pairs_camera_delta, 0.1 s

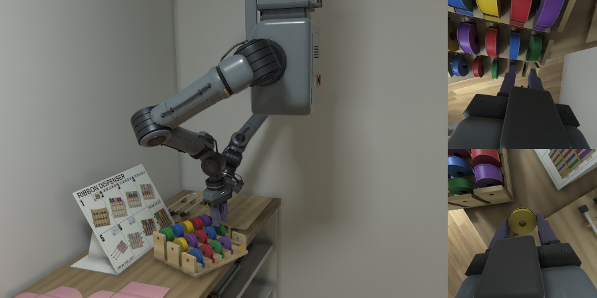R -43 227 1778, -37 91 -18, -73 -17 66, 57. L -13 250 1560, 10 96 27, 70 -26 66, 29. Base. Camera 677, -3 -98 -20

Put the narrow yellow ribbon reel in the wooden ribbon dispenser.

R: position x=+0 y=-10 z=-7 rotation rx=-7.7 ry=-0.6 rz=+6.4 grip=-10 | L: position x=-16 y=-24 z=+44 rotation rx=+4.9 ry=+1.3 rz=-4.8 grip=+3 | base forward=+0 left=+0 turn_left=+0.0
